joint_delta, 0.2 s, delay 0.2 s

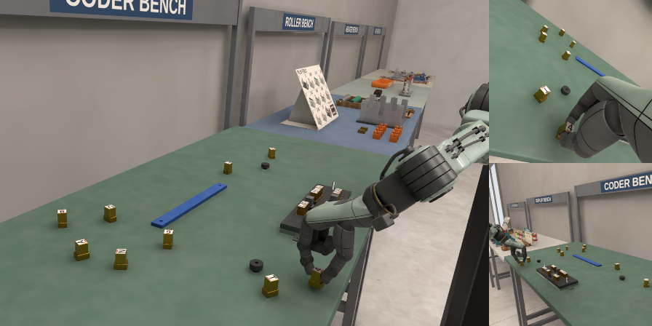R joints -9 39 47 -41 -85 91, 741 -34 900, 1 -6 -100, 20 -98 6, 3, tips 19 41 148, 21 72 149, 8 53 83, -13 48 74. Torso joints 765. Base. Camera 1328 419 1323, -62 -72 -31, -78 62 9

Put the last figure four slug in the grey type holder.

R515448670505424406497t501515495i502486495m500500495r500501496 B500500500
